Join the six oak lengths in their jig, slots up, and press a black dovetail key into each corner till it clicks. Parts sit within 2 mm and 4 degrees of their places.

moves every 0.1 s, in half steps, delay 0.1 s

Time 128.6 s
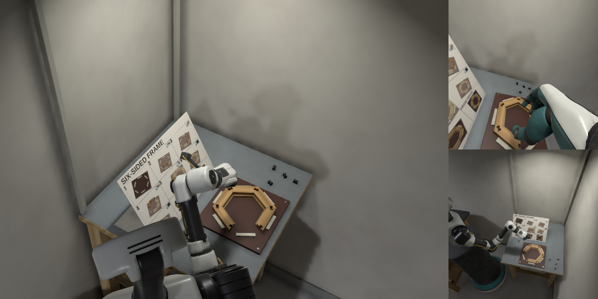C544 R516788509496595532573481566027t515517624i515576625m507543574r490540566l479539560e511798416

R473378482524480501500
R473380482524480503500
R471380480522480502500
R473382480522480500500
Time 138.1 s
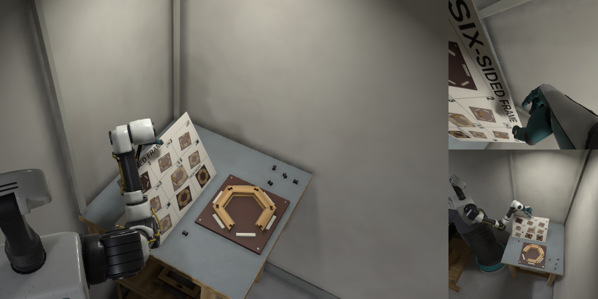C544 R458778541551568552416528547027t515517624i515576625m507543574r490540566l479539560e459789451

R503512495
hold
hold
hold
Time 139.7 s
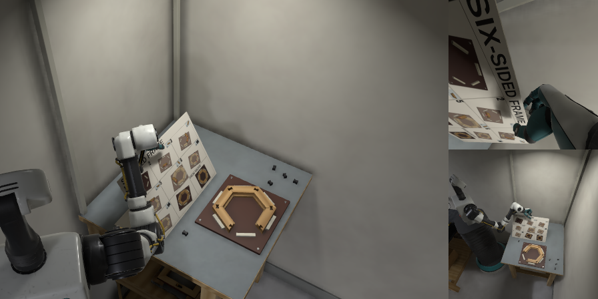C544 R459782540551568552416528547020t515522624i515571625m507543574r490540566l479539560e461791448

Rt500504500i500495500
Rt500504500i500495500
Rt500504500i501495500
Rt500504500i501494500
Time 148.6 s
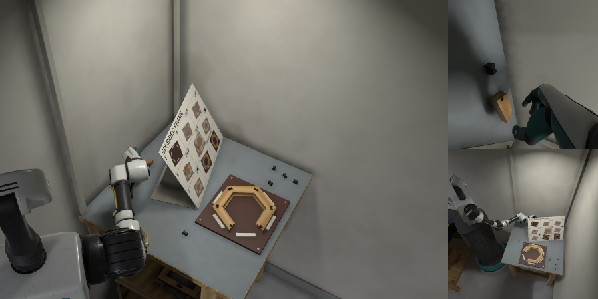C544 R441829565539562569412503547028t515517624i515577625m507544574r490540566l479539559e449795443

R499520506495494507500
R498512502
hold
R498496498
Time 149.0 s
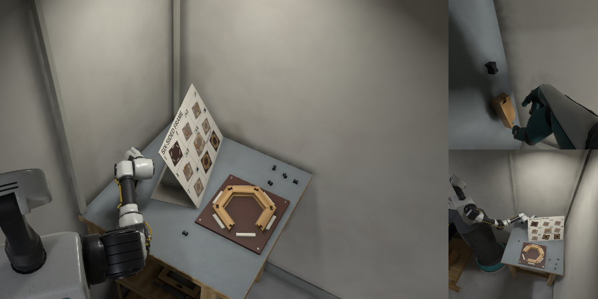C544 R440833568532567567410500543028t515517624i515577625m507544574r490540566l479539559e451792448

hold
R498498498t500497500i500503500
R499508496
R497518493500498500500
R497526493
R497528493
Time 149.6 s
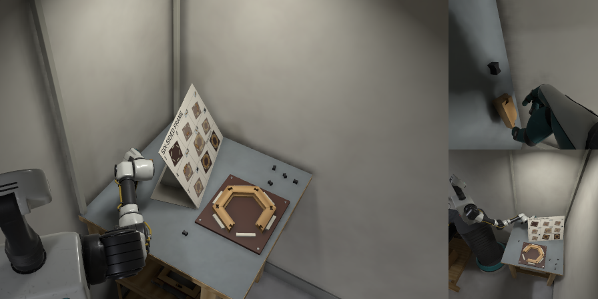C544 R440835568531567567409500542032t515515624i515579625m507544574r490540566l479539559e451792448

R497522495
R496514497
R498504498
R498500498
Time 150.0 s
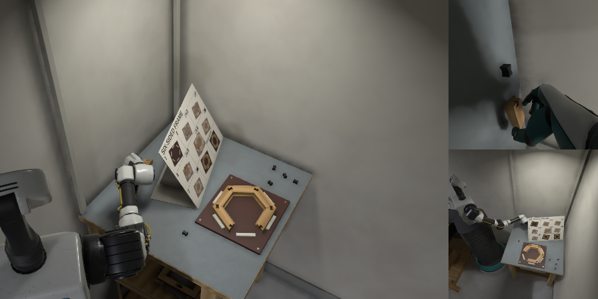C544 R440840567531567568409500542032t515514624i515579625m507544574r490540566l479539559e450792448

hold
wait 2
Rt500506500i500495500
hold
Ri500495500
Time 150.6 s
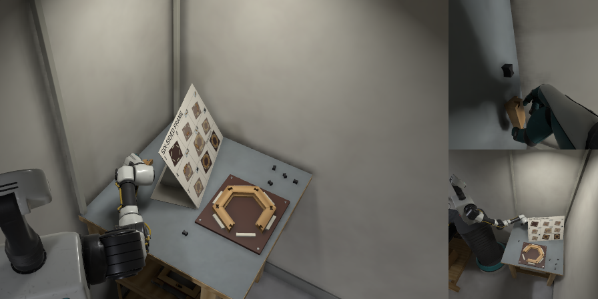C544 R440840567531567568409500542031t515515624i515579625m507544574r490540566l479539559e450792448

Rt500504500i500495500
Rt500503500i500495500
Rt500503500i500495500
Rt500503500i500495500
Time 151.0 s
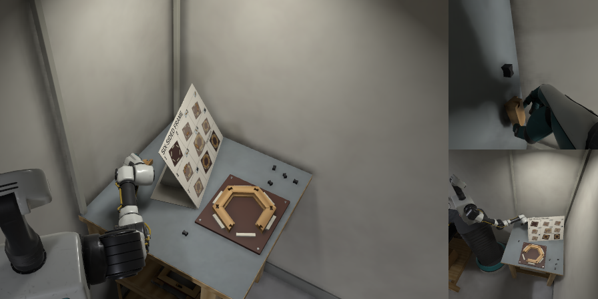C544 R440840567531567568409500542022t515521624i515573625m507544574r490540566l479539559e450792448

Rt500504500i500495500
Ri500501500
Rt500504499i501495499r500500499
Rt501509498i502489497m500500498r500500497l500500498
Rt501514496i502483495m500500497
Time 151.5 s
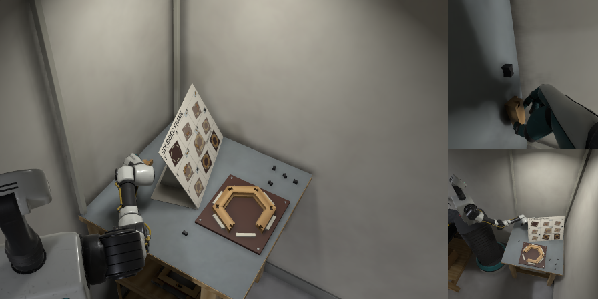C544 R440840567531567568409500542017t515524624i515569625m507544574r490540566l479539559e450792448

R499486496i502484496m500500497r500500497l501500497
R497464495t501515496m500500497r500500497
R491442484499500494500m500500497r500500497l501500498
R483432464496500487500m500500497r500500497l500500498
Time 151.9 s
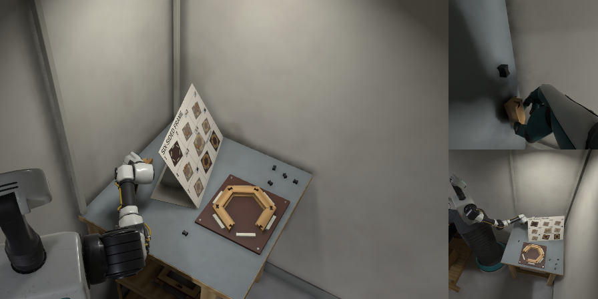C544 R439837567531567568409500542016t515525624i515567625m507544570r490540562l479539556e451792447

R480440435494504480500
R492452415492508478500m500500497r500500497l500500498
R507464402490512478500
R525470395490514480500m500500497r500501498l500501498
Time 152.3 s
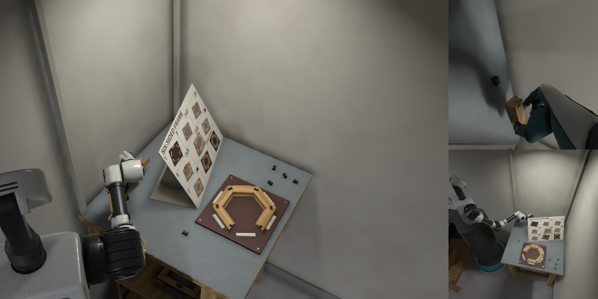C544 R438826554541565564411513544016t515525624i515567625m507544566r491540559l479540554e448798439

R538476393489518482500
R544482391491522484500m500501498r499501499l500501498
R550488394491526484500
R554494394491528484500m500501499r500501499l500501499
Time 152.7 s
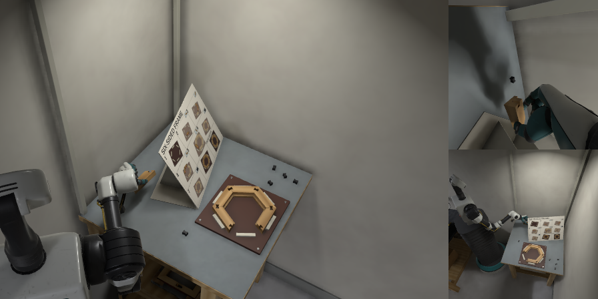C544 R444823536553564555418524552016t515525624i515567625m507544564r490541558l479541552e447805424

R563496400491530486500
R571500408492532490500
R583502419495534493500r499501499
R593506433497534493500
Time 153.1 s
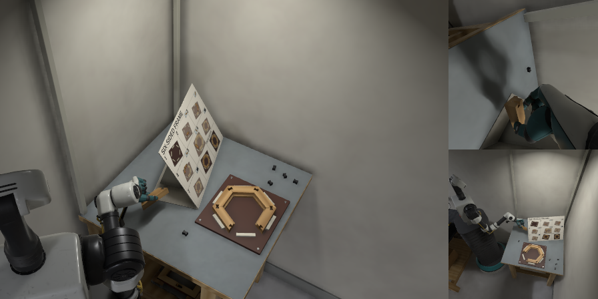C544 R458822515569562538433534566016t515525624i515567625m507545563r490541557l478541551e448809411

R605508445499532494500
R610508459503530496500
R610506469504530499500
R611504475508528500500
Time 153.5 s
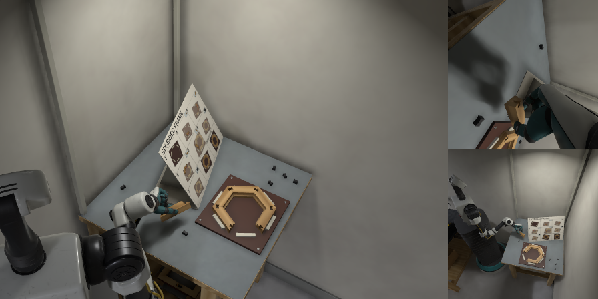C544 R479824504577560523449535579016t515525624i515567625m507545563r490542556l478542551e465810403

R605502482508526502500
R601502485509524504500
R594498490509522504500
R589496493509520504500
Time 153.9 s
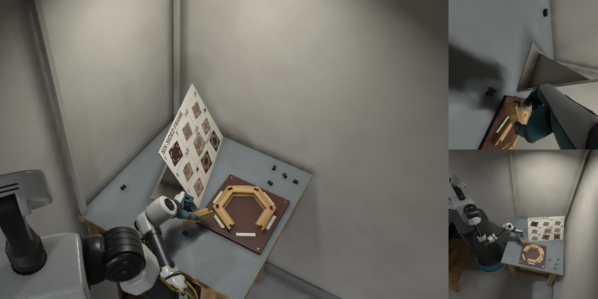C544 R497825500579560514461530587016t515525624i515567625m507545563r490542556l478542551e490803400

R584494496509520504500
R580492498509518504500
R576490499509518504500
R569488500511516504500
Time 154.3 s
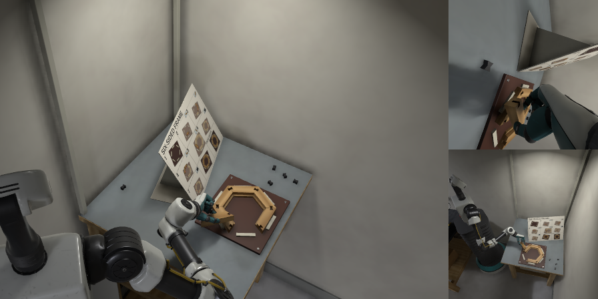C544 R517825499578562507474523594016t515525624i515567625m507545563r490542556l478542551e511789400

R564488498509516504500
R560488498509514504500
R553490498509514504500
R545490497509514504500
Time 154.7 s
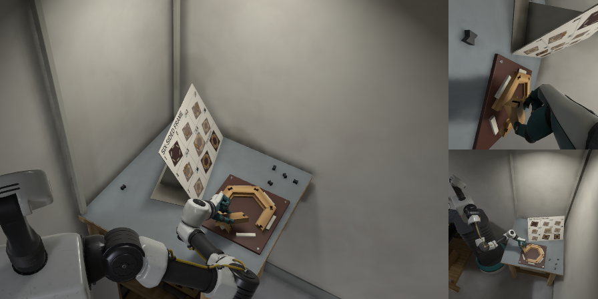C544 R529823498577563504483516597016t515525624i515567625m507545563r490542556l478542551e526771402

R539492498509514504500
R533494498510512502500
R535500499512514502500
R541508498515514505500
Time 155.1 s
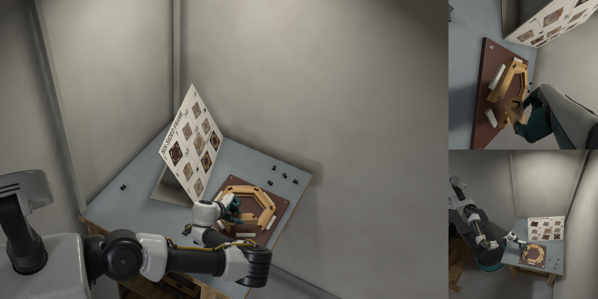C544 R537822498576565501491509599016t515525624i515567625m507545563r490542556l478542551e534753408

R543516498515512505500
R529526498510508502500
R509530496506504501500
R490528498
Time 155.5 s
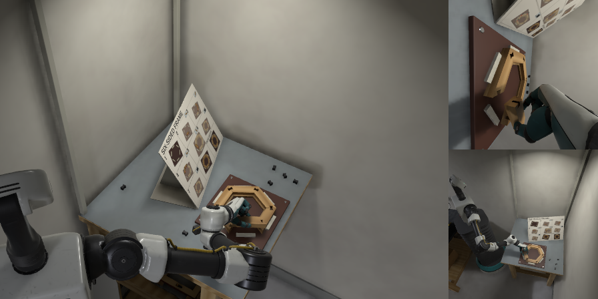C544 R544827497574567501498501600016t515525624i515567625m507545563r490542556l478542551e534754406

R485518501500498500500
R487510504
hold
hold
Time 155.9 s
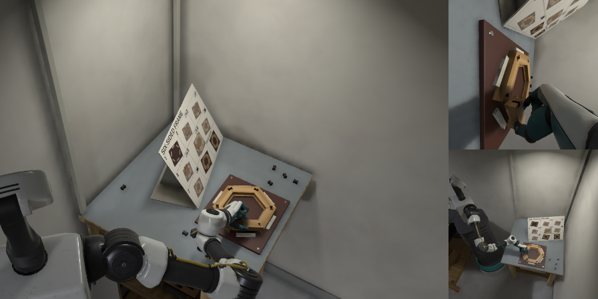C544 R543830498574567502498500600016t515525624i515567625m507545563r490542556l478542551e528768401

hold
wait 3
R498496502
R497498504
hold
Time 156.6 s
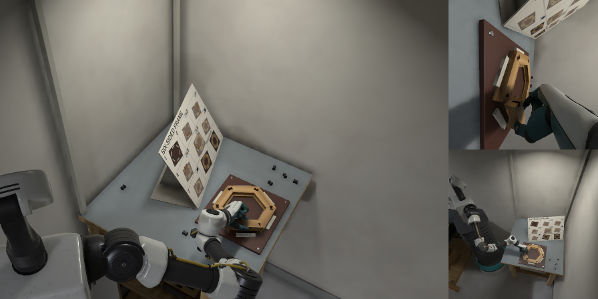C544 R543831498574567502498500600016t515525624i515567625m507545563r490542556l478542551e528768400

hold
R496496499
Rt502514497r500501500
R496500499502498498500
R498506500505498497500
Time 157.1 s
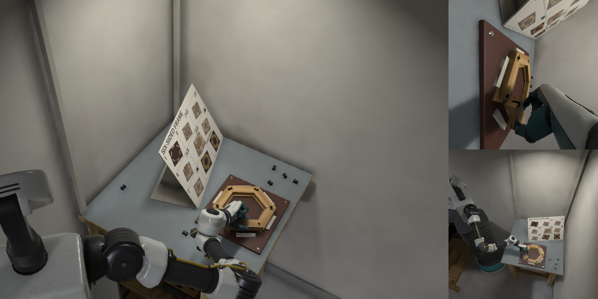C544 R543831498574567502498500600016t515525624i515567625m507545563r490542556l478542551e528769400

R498514500
R498520502
R497520504
R497516505
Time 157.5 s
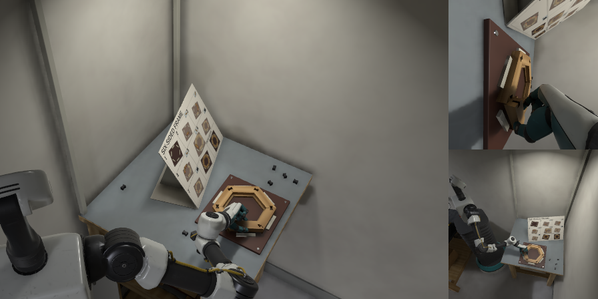C544 R543833498575566503497498600017t516525624i515567625m507545563r490543556l478542551e525774399

R497512504
R498508502
R498506498
R498502498
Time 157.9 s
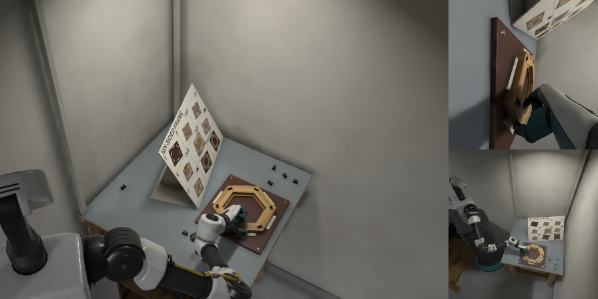C544 R543837499575566503497498600017t516525624i515567625m507545563r490543556l478542551e521778398

hold
R498500498
hold
hold
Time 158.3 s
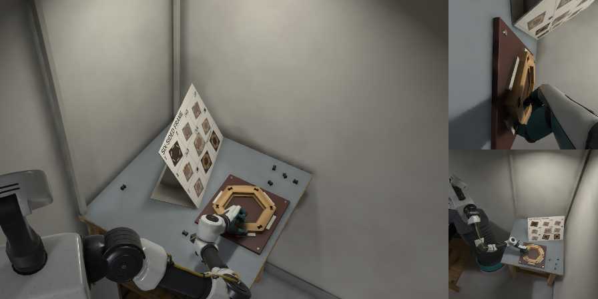C544 R542837498575566504497498600016t515525624i515567625m507545563r490543556l478542551e521778398

Rt501508499i501491498
Rt500501500i500499500
Rt500498500i500502500
Rt500496500i500503500
Rt500490500i500509500m500499502r500499502l500499501
Ri500510499m500498506l500499503
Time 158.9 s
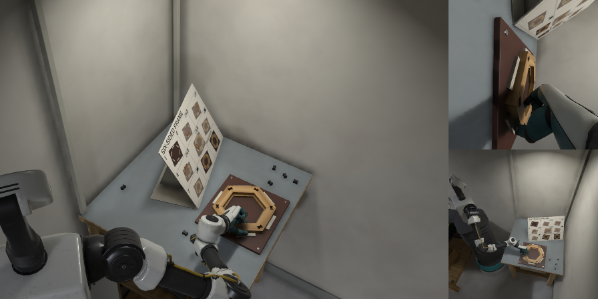C544 R542837498575566504497498600019t515524624i515570626m507545563r490543556l478542551e521779398

Ri500507500m500498507r500498506l500499503
Rm499499507r500499504l501498506
Rm499500505l500500503
Ri500499500r500500502l500500503
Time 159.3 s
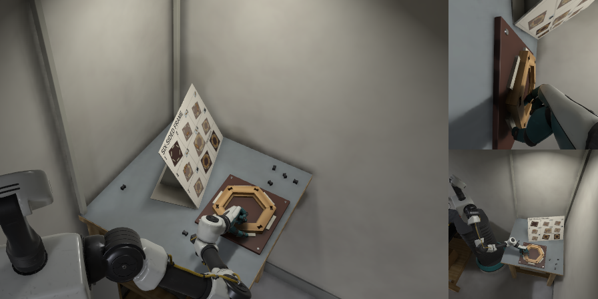C544 R543838498575566504497498600032t515515624i515580625m507543570r490541561l478540555e521779398

R500488502m500500502r500500502l500500502
R504468501502500500500m500500501r500500502l501500502
R504446503505504503500r500500502
R495430505509508506500r500500502l501500501
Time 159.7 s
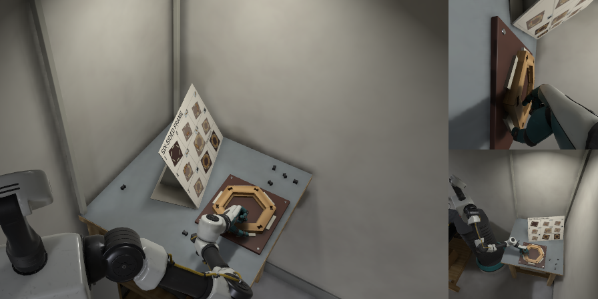C544 R543835498575566504497498600032t515514624i515579625m506543574r490541564l478539558e523776398

R478432508512512513500
R464446509516514520500
R451464509521516527500
R442476505523516529500
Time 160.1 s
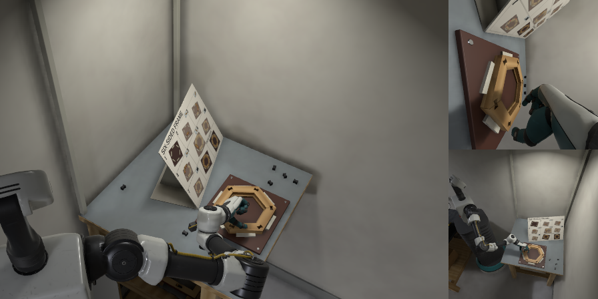C544 R540824499570572505504490599032t515514624i515579625m506543574r490541565l479539559e533758405

R434484501524514533500
R431490497522512535500
R434494493520510534500
R434498493515512536500
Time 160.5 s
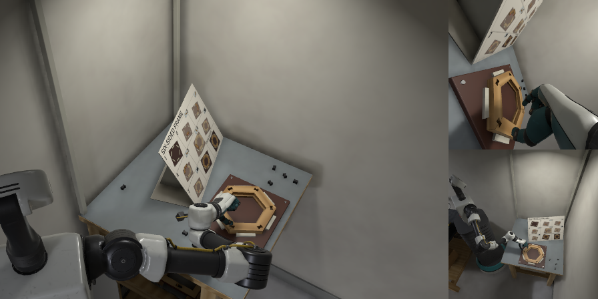C544 R528822500554584511517476596032t515514624i515579625m506543574r490541566l479539559e534753407

R438500494513512537500
R436502491511514539500
R439502490509514538500
R437502489506514540500
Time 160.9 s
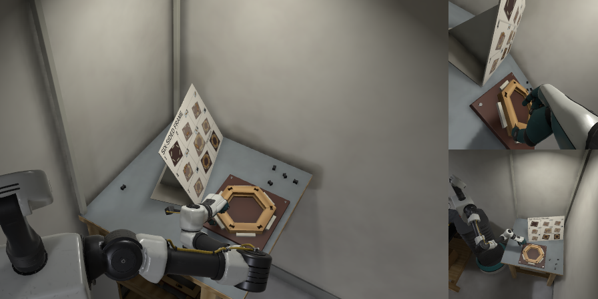C544 R515822499533593517531473591032t515514624i515579625m506543574r490541566l479539559e534755405

R439502490504514540500
R441506488500514539500
R441510488498514540500
R441512488496512540500
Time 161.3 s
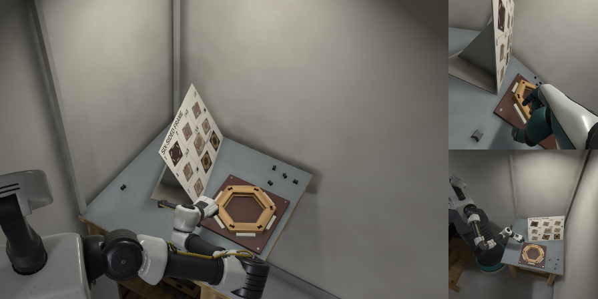C544 R503823496509598518546480587032t515514624i515579625m506543574r490541566l479539559e532759402

R445524487495510538500
R453540489493508533500
R463548491495506526500
R474544495
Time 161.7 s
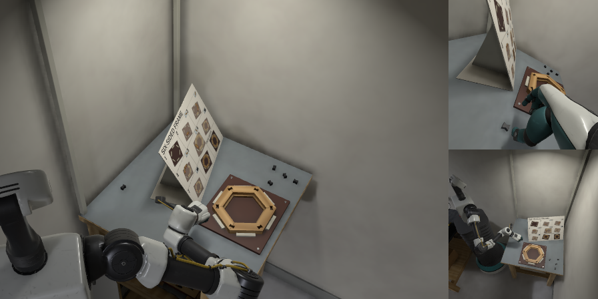C544 R494827494488598515555493584032t515514624i515579625m506543574r490541566l479539559e527770397

R484532499
R492516500500500500500
hold
hold
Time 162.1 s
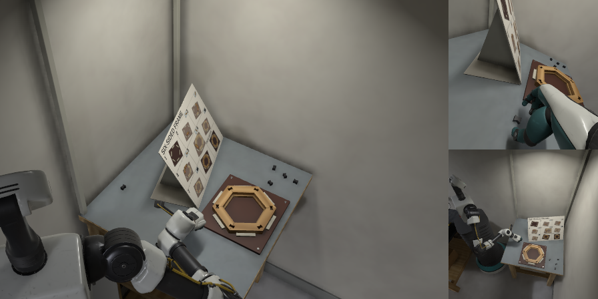C544 R489835493480597514557500583032t515514624i515579625m506543574r490541566l479539559e518782392

hold
R500508500500496500500t500505500i500495500
R500520500500494500500
R500524500t500505500i500495500
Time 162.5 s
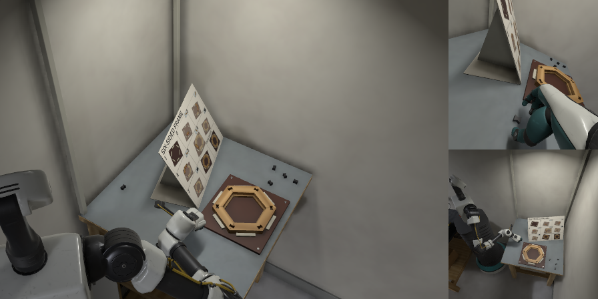C544 R489835493480597514556500583032t515514624i515579625m506543574r490541566l479539559e518782392

R498520502t500504500i500494500
R498514502t500504500
R498512500
Rt500501500i500497500
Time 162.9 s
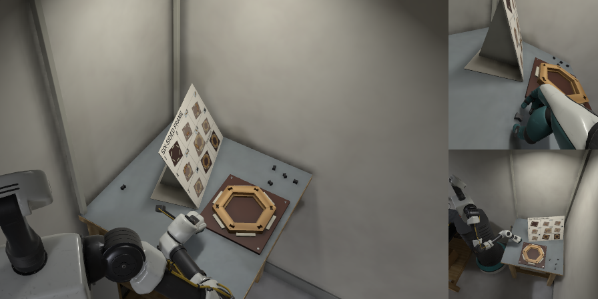C544 R489840493480597513554500584021t515521624i515572626m506543574r490541566l479539559e515785390

Rt501506499i501492498m500500499r500500499l500500499
R496498501t500502500i500497499m500501500r500499500l500499500
Ri500502500
Ri499504501m500500501r500500501l500500501
